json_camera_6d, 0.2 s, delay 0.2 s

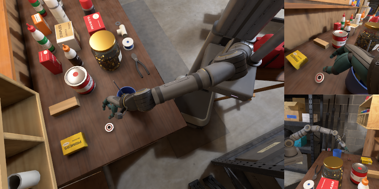R -148 77 628, -45 70 56, -60 -70 38, 22, tips 13 15 105, 13 64 106, 5 36 62. Camera 743, -4 -36 -93
{"arm": {"position": [-0.148, 0.077, 0.628], "rotation": [-0.659, 0.167, -0.734, -0.604, -0.698, 0.383], "gripper": 0.022, "thumb": [0.013, 0.015, 0.105], "index": [0.013, 0.064, 0.106], "middle": [0.005, 0.036, 0.062]}}

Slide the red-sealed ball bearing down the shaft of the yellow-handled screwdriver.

{"arm": {"position": [-0.144, 0.104, 0.645], "rotation": [-0.676, 0.235, -0.698, -0.606, -0.716, 0.346], "gripper": 0.039, "thumb": [0.013, 0.004, 0.105], "index": [0.013, 0.075, 0.105], "middle": [0.005, 0.037, 0.063]}}
